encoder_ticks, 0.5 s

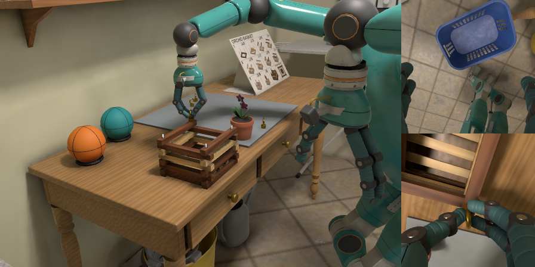R joints 126 42 -99 69 111 -79 59, 604 -82 150, 0 -1 -100, 99 -16 1, 1, tips 0 -9 144, 12 7 144, -12 9 145. L joints 121 128 -86 131 -71 92 -27, 310 423 219, 0 0 -100, 56 -83 0, 126, tips 0 75 145, 12 -74 147, -12 -74 147. Torso joints 397. Base. Camera 478 954 514, 9 -92 -39, -100 -7 -5
3484,2524,921,2835,3313,1151,2720,1,0,-9,144,12,7,144,-12,9,145,3425,3502,1068,3536,1241,3095,1742,126,0,75,145,12,-74,147,-12,-74,147,397,0,0,2048

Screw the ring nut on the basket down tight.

3522,2514,836,2819,3382,1192,3468,0,0,-1,140,12,1,141,-12,4,143,3424,3501,1066,3536,1240,3093,1743,126,0,75,145,12,-74,147,-12,-74,147,398,0,0,2048
